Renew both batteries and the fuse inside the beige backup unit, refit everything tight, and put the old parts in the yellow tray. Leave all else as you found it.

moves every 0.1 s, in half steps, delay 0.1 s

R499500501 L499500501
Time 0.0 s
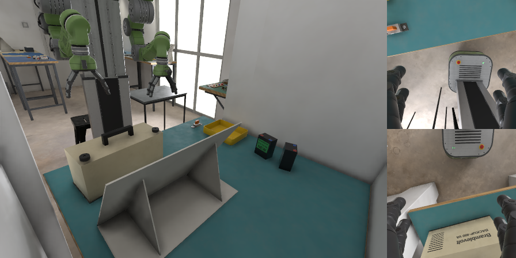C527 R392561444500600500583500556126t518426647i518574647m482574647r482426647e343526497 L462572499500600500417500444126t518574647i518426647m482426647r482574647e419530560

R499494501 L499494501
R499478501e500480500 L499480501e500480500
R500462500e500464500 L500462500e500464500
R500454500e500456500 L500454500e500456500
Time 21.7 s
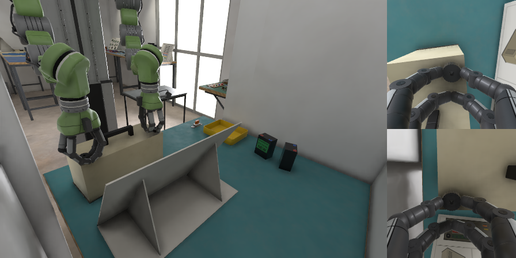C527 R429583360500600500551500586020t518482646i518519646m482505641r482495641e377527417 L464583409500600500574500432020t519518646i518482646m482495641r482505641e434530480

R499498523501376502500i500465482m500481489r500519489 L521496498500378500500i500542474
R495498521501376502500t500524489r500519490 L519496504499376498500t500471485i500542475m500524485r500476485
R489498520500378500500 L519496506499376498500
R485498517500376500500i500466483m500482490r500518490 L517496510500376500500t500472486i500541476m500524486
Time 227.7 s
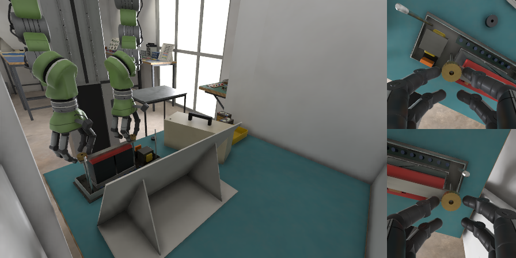C527 R414589372500600500462500407032t519476647i518524647m482523647r482478646e363534430 L442589406500600500480500402030t519523646i518477646m482483644r482518644e426531481

Rr500499500
Rt500503500i500496500m500497500r500503500 Lt499497500i500502501m500501501r500499501
Rt500505500i500494500m500495500r500505500 Lt500495500i500504500m500504500r500496500
Rt500505500m500495500 Lt500495500i500504500m500504500
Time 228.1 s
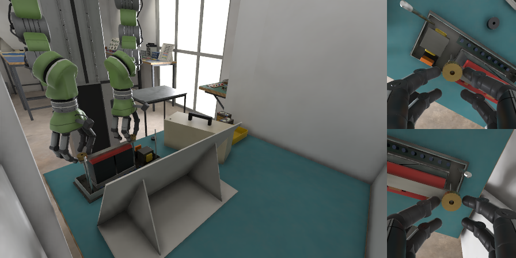C527 R414589372500600500463500407028t519478647i518522647m482522647r482478647e363534430 L442589406500600500481500402028t518522647i518477647m482479646r482522647e426531481

Rt500505500i500497500m500495500r500505500 Lt500501500i500505500m500505500r500495500
Rt500507498i500488496m500490497r500510497 Lt500499500i500501500m500501500r500499500
Rt500522490i500468484m500471485r500528486 Lt500484494i500521492m500519492r500481492
Rt500533481i500454469m500459472r500541472 Lt500470485i500538478m500536478r500464478
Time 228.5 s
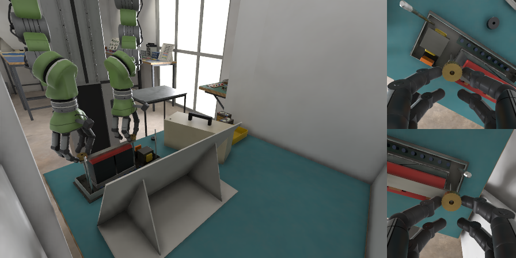C527 R414589372500600500463500407023t519481647i518520647m482513645r482487645e363534430 L442589406500600500481500402025t519521647i518480647m482483646r482517646e426530481

Rt500531483i500456472m500469479r500531479 Lt500462477i500548465m500544467r500456467
R499498503500506500500t499530484i500457474m500474483r500526483 L501498504500508500500t500465479i500546469m500531477r500468477
R503496508500542500500t499529485i500459476m500475485r500525485 L504498509500544500500t500466480i500545470m500530479r500469479
R506496513498584501500t500528486i500459477m500476486r500524486 L506496515500584500500t500467481i500545471m500530480r500470480
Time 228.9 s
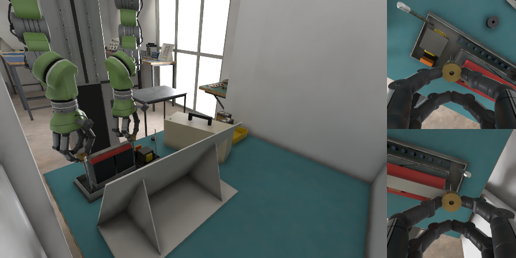C527 R414589372500600500459500409020t518482646i518518646m482505641r482495641e363534430 L442589406500600500476500403020t519518646i518482646m482495640r482505640e426530481

R510496515498612501500i500460478 L510496518499610498500t500467482
R515496514499622498500t500527487i500461479m500477487r500523487 L514498517499620498500i500544472m500529480r500471480
R517498510499624498500t500526487i500463480m500479487r500521487 L516498513500622500500t500468483i500543473m500528481r500472481
R518498505500624500500t500524489i500465482m500481489r500520489 L518498509500622500500t500469484i500542475m500527482r500473482
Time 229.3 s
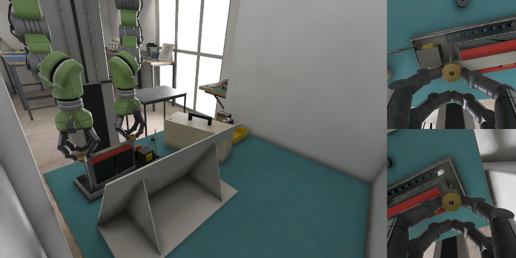C527 R416589375500600500406500465020t518482646i518519646m482505642r482495642e364536431 L444589409500600500414500449020t519518646i518482646m482495641r482505641e426529484

R516498501500620500500t500523489i500466483m500482490r500518490 L519496504500618500500t499470484i500541475
R514498500498606501500t500523490i500467484m500483491r500517491 L517498500499608498500t499470485i500541476m500526483r500474483
R507498500498566501500t500522490i500468485m500484491 L509498499499566498500m500526484r500474484
R501498502500528500500i500469485r500516491 L503496501500526500500t500471485i500540477m500525484r500475484
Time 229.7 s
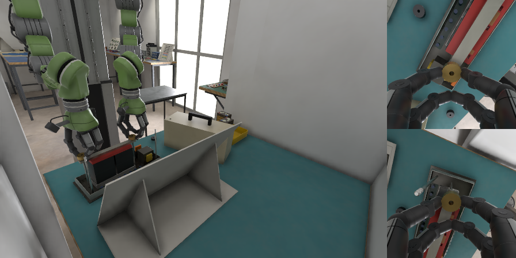C527 R420589375499600500409500541020t518482646i518518647m482505642r482495642e366538429 L448589409500600500403500525020t518518646i518482646m482495641r482505641e427527484

Rm500485492
Rt501521491i500470486r500515492 Lt501472486i500539478m500524485r500476485
hold
Ri499471486m500486492
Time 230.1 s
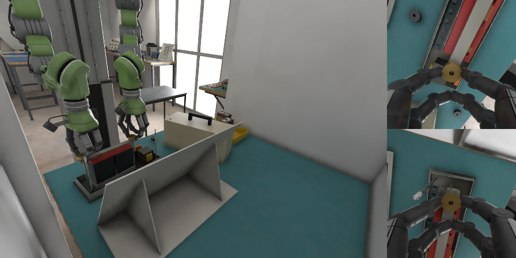C527 R420589374500600500411500546021t518481646i518518647m482505642r482495642e367538429 L448589409500600500404500530020t518518646i518482646m482495641r482505641e427526484

R497498502500496500500t500511496i500484494m500493496r500508496 L497498502500496500500t500485495i500521492m500513494r500487494
R495498503500490500500t499500500i500499500m500499500r500501500 L496498501500490500500t499500500i500501500m500501500r500499500
R493498505500468500500t499499500i500501500m500501500r500499500 L492498503500468500500t499501500i500499500m500499500r500501500
R489498505500434500500t500499500i500502500m500501500r500498500 L488498504499434498500t500501499m500499499r500501499
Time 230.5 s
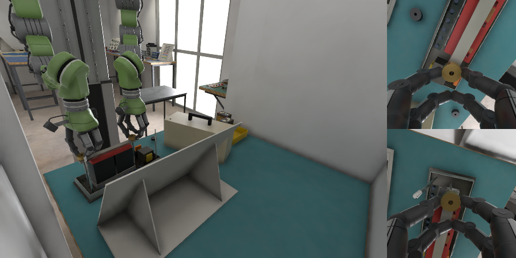C527 R420589375500600500409500542023t518479647i518519647m482506643r482494643e366538429 L448589409500600500403500524023t518519647i518480647m482494642r482506643e427526484

R483498504500404500500t500499500i500502500m500501500r500498500 L484500501500404500500t500501499i500499499m500499499r500501499
R480500502500386500500t500498500i500502500m500502500r500498500 L482500498498386501500t500502500i500499500m500498500r500502500
R482498498500378500500t500496499i500503500m500511502r500490502 L482500495498378501500t500503500i500497500m500497500r500503500
R484498494500376500500t500496499m500513503r500488503e494494502 L483498493500376500500i500497500
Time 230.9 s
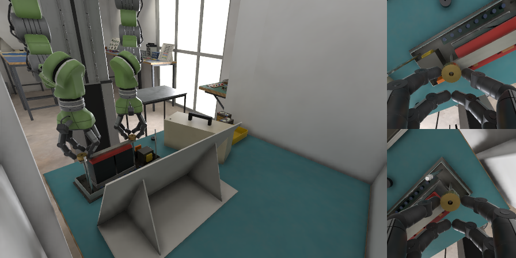C527 R416589375500600500404500473028t518477647i518522647m482508643r482491643e364537431 L445589409500600500410500456028t518521646i518478646m482492642r482508642e426529484

R484498491500382500500t500498500m500512503r500488503e498496497 L486498490500382500500t500501500i500498500m500496501r500504501
R488500489500390500500t500501500m500508502r500492502 L491498487500390500500i500501500m500491503r500509503e500500486
R492498491500416500500 L493500490500418500500i500501500m500489503r500511503
R495498496500458500500 L497498495500458500500m500490503r500510503
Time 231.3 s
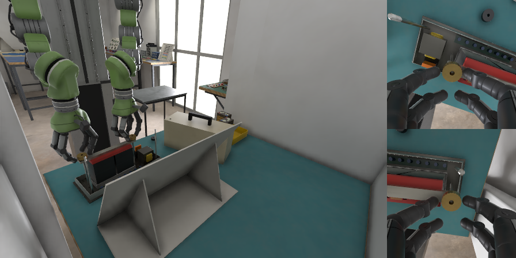C527 R414589372500600500454500411032t518475647i518524647m482522646r482478646e363535431 L442589406500600500471500404031t518523646i518476646m482485644r482515644e426531482

R498500501r500498500
Lm500496501r500504501
Rm500501500 Lt501501500m500498501r500502501
hold
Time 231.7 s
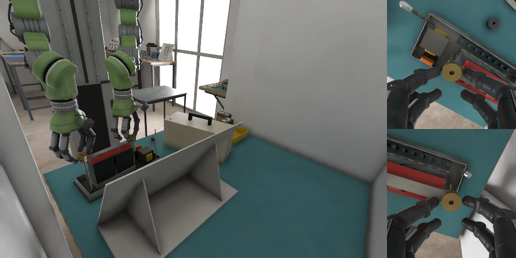C527 R414589372500600500464500407032t518476646i518524647m482523646r482476646e363534430 L442589406500600500481500402031t518523646i518477646m482477646r482523646e426530481

Rt500502500i500496499m500498500r500502500 Lt500498501i500502501m500501501r500498501
Rt500505500i500494499m500496500r500504500 Lt500496500i500504500m500504500r500495500
Lt500496500i500505500m500505500r500495500
Rt500504500i500500501m500496500r500504500 Lt500495500i500506500m500505500r500495500
Rt500499500i500501500m500496500r500504500 Lt500501500i500501500m500505500r500496500
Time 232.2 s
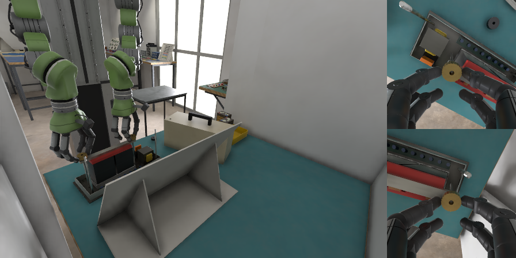C527 R414589372500600500464500407025t518479647i518520647m482520646r482479646e363534430 L442589406500600500481500402025t519521646i518479647m482480647r482519647e426530481

Rt500499500m500496501r500504501 Lt500487495i500521492m500519492r500481492
Rt500507497i500489496m500492497r500508497 Lt500473486i500539478m500536479r500464479
Rt500522490i500468485m500473486r500527486 Lt500464479i500548466m500542469r500458468
Rt500534482i500453471m500459472r500541472 Lt500466480i500546468m500531477r500468476
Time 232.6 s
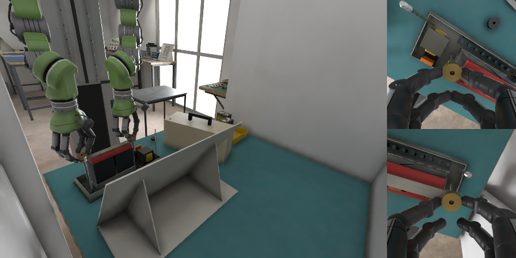C527 R414589372500600500464500407023t518481646i518520646m482513645r482486645e363534430 L442589406500600500481500402021t518519646i518482646m482495641r482505641e426530481

Rt500536479i500451465m500463471r500537472 Lt500466481i500546469m500531478
R501496504500506500500t500536478i500451465m500467474r500533475 L501498504500508500500i500547468
R504496509500544500500t500536479i500451466m500467476r500533476 L504498509500544500500t500466481i500547467m500532477r500468477
R507496514500584500500t500535480i500452467m500468477r500532477 L506498515499584498500
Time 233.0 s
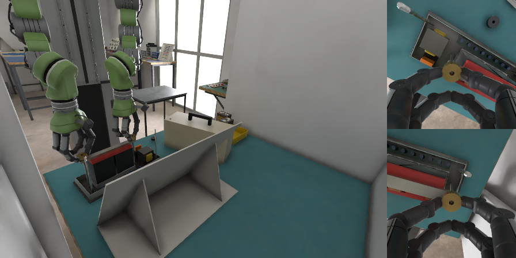C527 R414589372500600500459500409020t518483645i518518646m482504641r482495640e363534430 L442589406500600500476500403020t519518645i518482646m482495641r482505641e426530481

R510496515498610501500 L510498518497610499500
R514496513498620501500 L513498515500620500500i500547468m500531478
R517496510497624499500t500534481i500453469m500469478r500530479 L516498513500622500500
R516496506499624498500 L518498509500622500500t500467482i500546469m500530479r500469478
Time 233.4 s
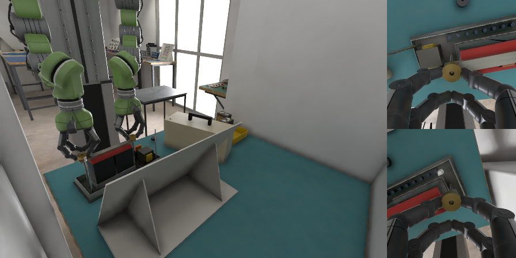C527 R416589375499600500406499465020t518482645i518518646m482504641r482495641e364536431 L444589409500600500414500449020t519518645i518482646m482495641r482504641e426529484

R516496501499618498500t500533482i500454470m500470479 L518498505500618500500
R513498498500606500500i500455471r500529480 L516498501499606498500t500468482i500545470r500470479
R507496500500566500500t501533482i500456472m500471480 L510498500500566500500
R501496502500526500500t501532482m500472480r500528481 L503498501500526500500
